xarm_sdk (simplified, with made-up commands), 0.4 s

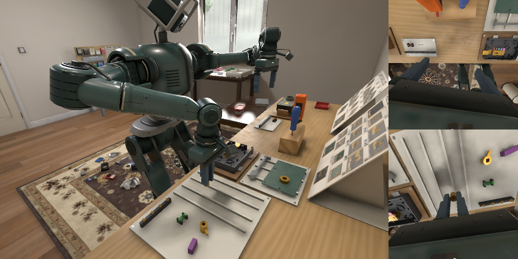R 432 -262 77, 0 0 -100, 1 -100 0, 16. L 401 237 246, -1 0 -100, -22 -98 0, 110. Base. Camera 699 -649 454, -57 71 -42, 79 61 -3
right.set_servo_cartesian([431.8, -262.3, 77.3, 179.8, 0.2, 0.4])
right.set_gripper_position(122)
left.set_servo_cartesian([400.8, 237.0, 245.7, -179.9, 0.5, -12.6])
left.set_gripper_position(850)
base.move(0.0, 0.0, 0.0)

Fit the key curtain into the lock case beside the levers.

right.set_servo_cartesian([400.7, -166.1, 77.3, 180.0, 0.2, 0.4])
right.set_gripper_position(0)
left.set_servo_cartesian([400.8, 237.0, 245.6, -180.0, 0.6, -12.6])
base.move(0.1, -0.2, 0.0)
